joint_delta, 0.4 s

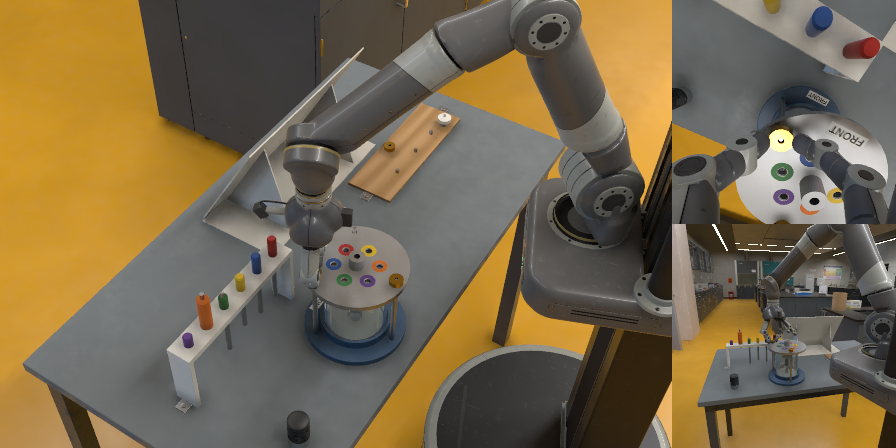R joints -20 20 0 109 -16 59 91, 529 172 207, 0 0 -100, 5 -100 0, 22, tips 0 -27 176, 30 125 156, 0 19 177, -30 126 156. Torso joints 750. Base. Camera 291 1197 1431, 13 -67 -73, -98 -19 0

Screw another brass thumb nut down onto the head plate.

R423502414499536502945485t500508498i500502498m500489496r500500500 B500500500
